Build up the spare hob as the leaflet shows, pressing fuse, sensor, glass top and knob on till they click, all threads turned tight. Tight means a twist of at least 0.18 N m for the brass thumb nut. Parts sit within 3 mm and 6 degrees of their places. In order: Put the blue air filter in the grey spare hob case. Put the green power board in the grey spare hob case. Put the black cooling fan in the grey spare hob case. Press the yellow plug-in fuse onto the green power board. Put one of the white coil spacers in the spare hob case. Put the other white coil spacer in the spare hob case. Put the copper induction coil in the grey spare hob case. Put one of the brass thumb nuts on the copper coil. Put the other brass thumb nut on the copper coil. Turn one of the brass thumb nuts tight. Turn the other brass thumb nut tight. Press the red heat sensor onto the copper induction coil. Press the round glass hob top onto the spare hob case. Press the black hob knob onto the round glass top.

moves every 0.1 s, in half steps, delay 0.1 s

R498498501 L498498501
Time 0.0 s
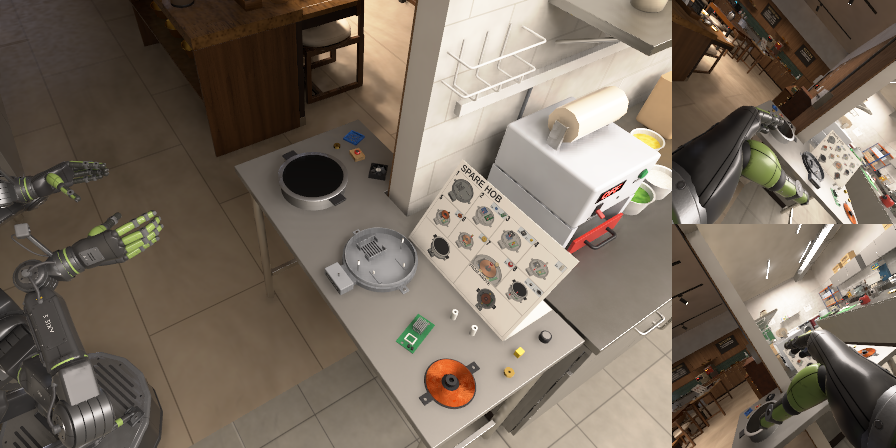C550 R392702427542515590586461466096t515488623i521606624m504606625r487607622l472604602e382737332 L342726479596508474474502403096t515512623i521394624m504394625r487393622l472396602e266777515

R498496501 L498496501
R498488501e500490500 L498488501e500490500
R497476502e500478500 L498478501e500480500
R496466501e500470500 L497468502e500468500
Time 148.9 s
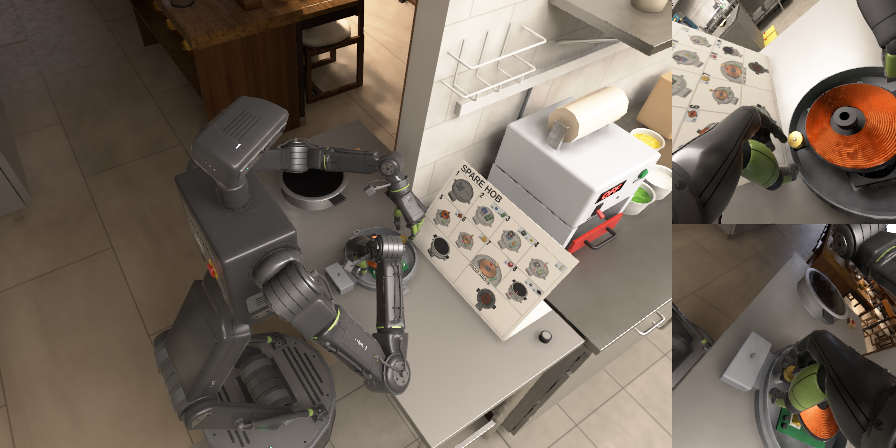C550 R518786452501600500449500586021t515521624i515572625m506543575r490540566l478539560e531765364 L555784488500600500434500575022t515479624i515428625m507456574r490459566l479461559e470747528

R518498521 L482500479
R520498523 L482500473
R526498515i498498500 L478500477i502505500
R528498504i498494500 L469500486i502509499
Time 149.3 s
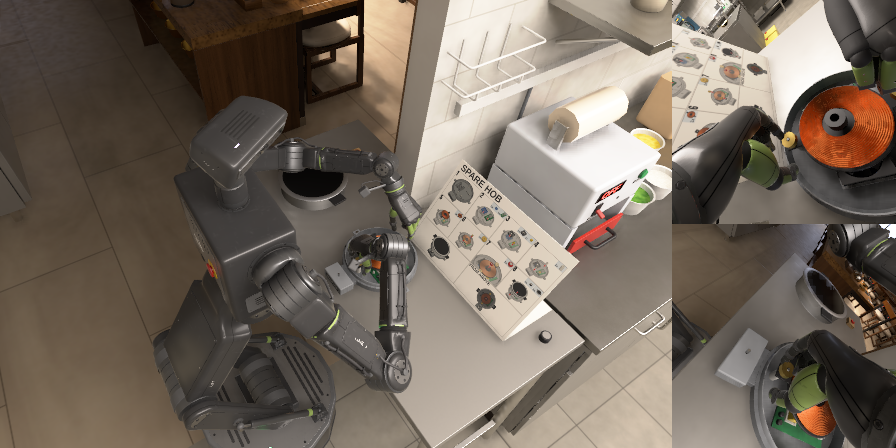C550 R521786456500600500448500586025t515521624i516578626m506543575r490540566l478539560e532765368 L552784485501600500434501575026t515479624i513421626m507456574r490459566l479461559e468748529

R530498500i499492500 L466500491i502511499
R527500502i500489499 L468500491i502513499
R505498516i501489499 L495498486i502512499
R483498528i500489498 L523498478i500505499
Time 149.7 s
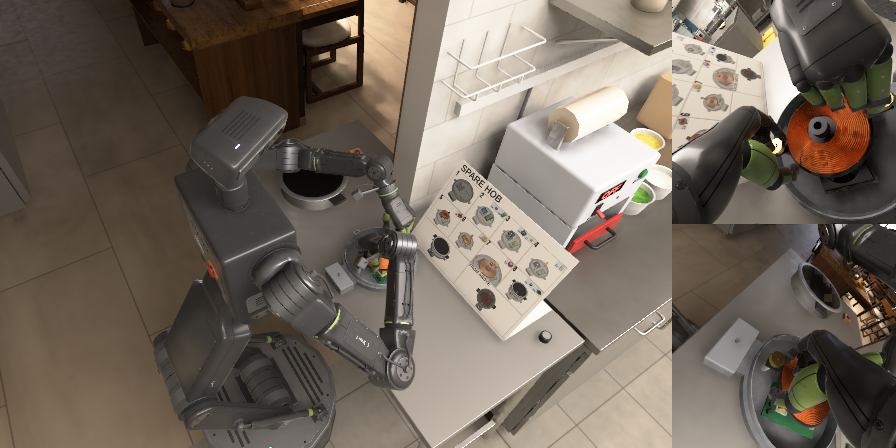C550 R526786457500600500448500586024t515521624i515577626m506543574r490540566l478539560e534764370 L547784482500600500434500575021t515479624i516430625m507456574r490459566l479461559e466750530

R470500517i500492499 L539500488i499498500
R464500499i500499500 L536498508i499495501
R474498492i500504501 L518496511
Ri500505500 L502496503
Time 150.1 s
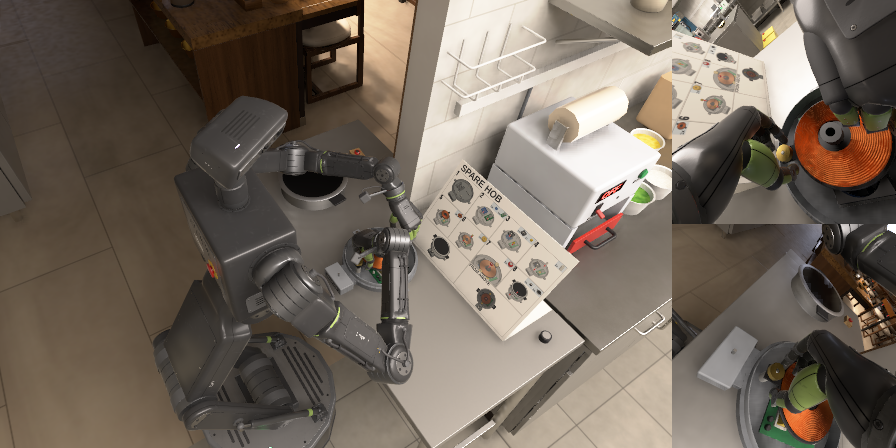C550 R521786459500600500449500586020t515521624i515568625m506543574r490540566l478539560e532766371 L554785482500600500434500575021t515479624i515429625m507456574r490459566l479461559e471748526

hold
hold
R489498488e491506492 L506498515
R479498476 L513498530
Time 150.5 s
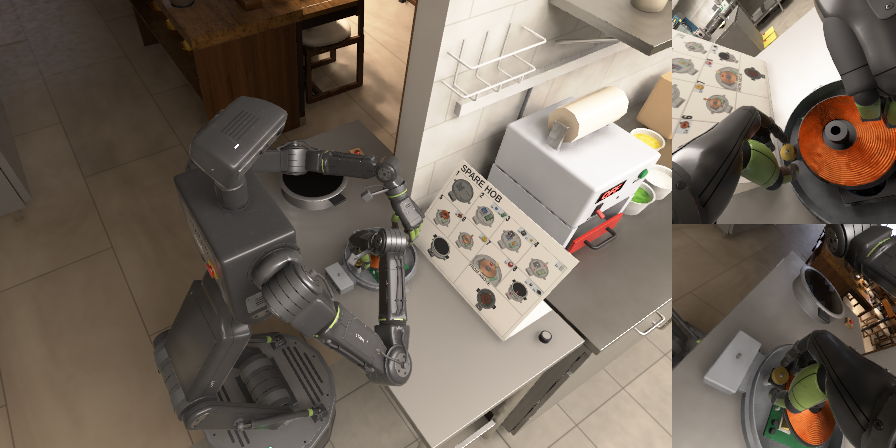C550 R520786459501600500449500586022t515521624i515572625m506543574r490540566l478539560e532766370 L554784482500600500435500576022t515479624i515428626m507456574r490459566l479461559e471748526

R484500465 L505496536
R498498467 L491498532
R509498486 L483498510
R519498508 L480498487
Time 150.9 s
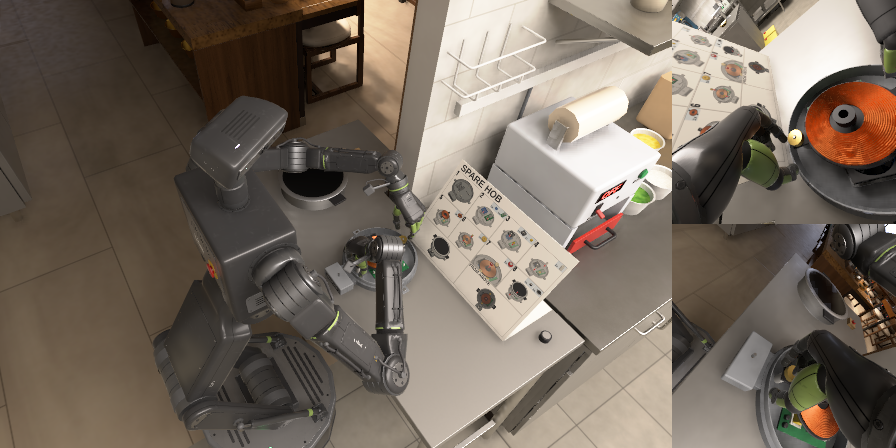C550 R518786452501600500449500586022t515521624i515572625m506543574r490540566l478539560e530765364 L555784489500600500434500575022t515479624i515428626m507456574r490459566l479461559e470747528

R520498520 L483498478
R518498521 L481500474
R525498514i498497500 L476500478
R528498504i498494500 L470500487i502508499
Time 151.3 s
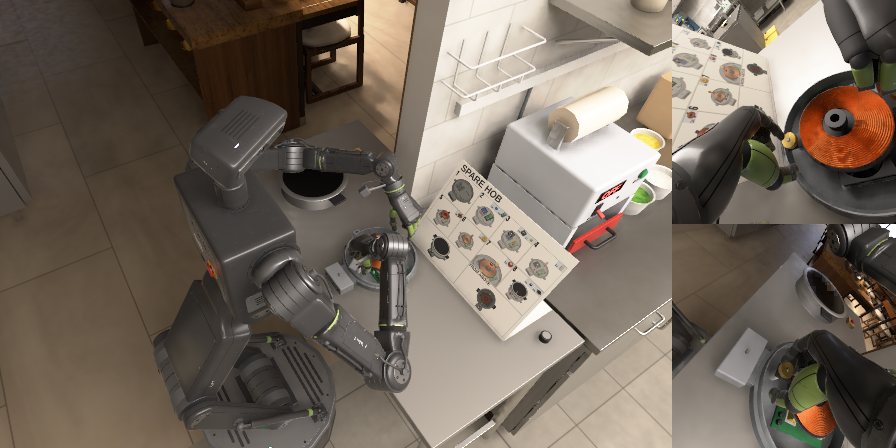C550 R521786456500600500448500586025t515521624i516578626m506543574r490540566l478539560e532765368 L552784485501600500434500575026t515479624i513421626m507456574r490459566l479461559e468748528

R530498500i499491500 L466500491i503511499
R527498502i500489499 L468500491i502513498
R505498516i501489499 L494500485i502513498
R480498527i500489498 L526498478i500505499
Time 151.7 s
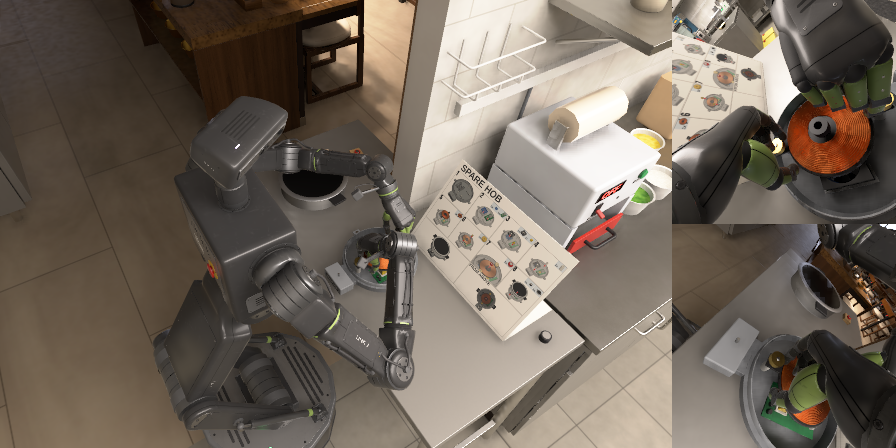C550 R526786457500600500448500586024t515521624i515576626m506543574r490540566l478539560e533764370 L547784483500600500434500575021t515479624i516430625m507456574r490459566l479461559e466750529

R460498510i499492499 L549498499i499497501
R446500481i499500500 L550498527i499495501
R462500459i500504501 L525498544
R486498455 L496496541e490490517
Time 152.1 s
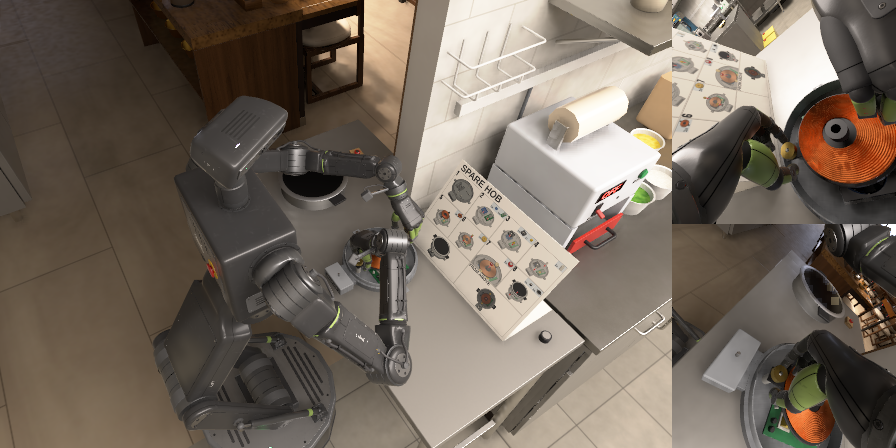C550 R518786457500600500449500586020t515521624i515569625m506543574r490540566l478539560e531766367 L556785484499600500434500576021t515479624i515429625m507456574r490459566l479461559e472747526

R509496478i500503500 L479496518
R518498507 L477498492
R518498521i500501500 L482500479
R521498522i499502500 L482500473
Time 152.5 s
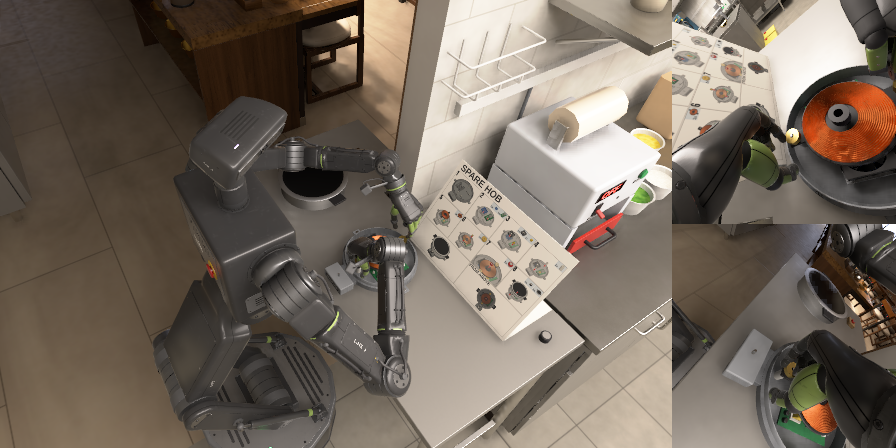C550 R519786453500600500448500586021t515521624i516572625m506543574r490540566l478539560e532765366 L554784488501600500434500575023t515479624i514425625m507456574r490459566l479461559e469747529

R526498515 L478502477i502505500
R529498506i498494499 L471502484i502508500
R530498500i499492499 L464500489i503511500
R526498501i500490499 L466500491i503514499
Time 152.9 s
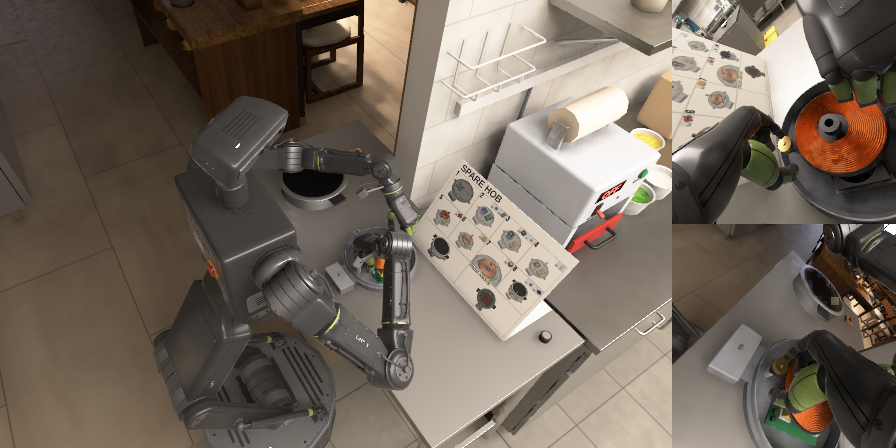C550 R525786456500600500449500586025t515521624i514579626m506543574r490540566l478539560e533764368 L550784483501600500434501575027t515479624i514419626m507456574r490459566l479461559e466749530

R502498516i501490499 L494498485i502513498
R480498527i500489499 L526498478i500504499
R460498510i500493499 L549498499i499497500
R447500482i500499500 L552498529i499495501
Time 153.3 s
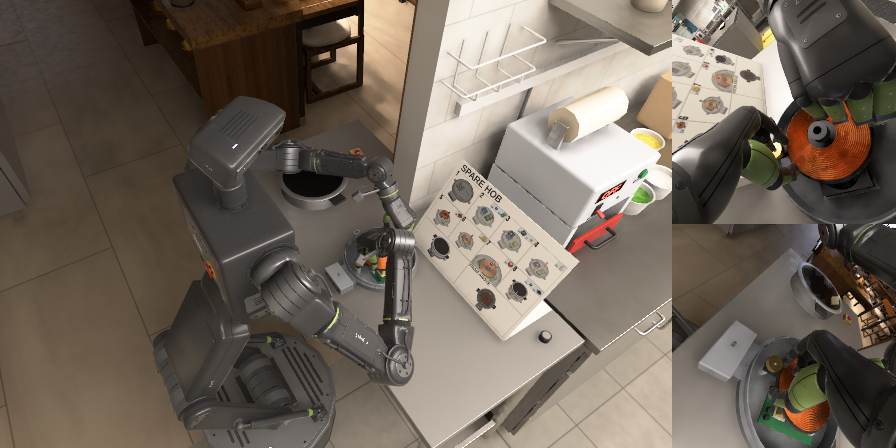C550 R523786460500600500449501586020t515521624i515568625m506543574r490540566l478539560e533765371 L551784480500600500435500576020t515479624i516433625m507456574r490459566l479461559e470748527

R463500460i500503501e481508464 L525498544i499496501
R486498455i500504501 L494496542
R509496478i500503500 L479498518
R518498507 L478498491
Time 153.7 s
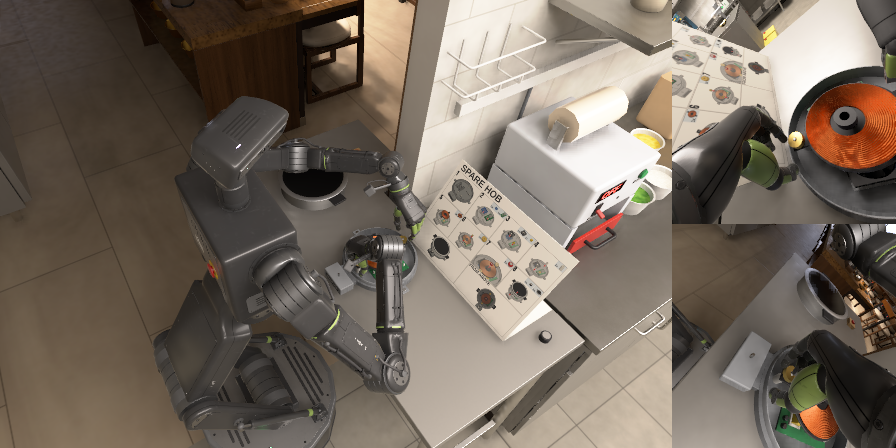C550 R518786452501600500449500586021t515521624i515571626m506543574r490540566l478539560e531765364 L555784489500600500434500575022t515479624i515428626m507456574r490459566l479461559e470747528

R520498520 L483500478
R521498522 L482500473
R526498515 L475500476i502504499
R528498504i498494500 L468500481i502507499
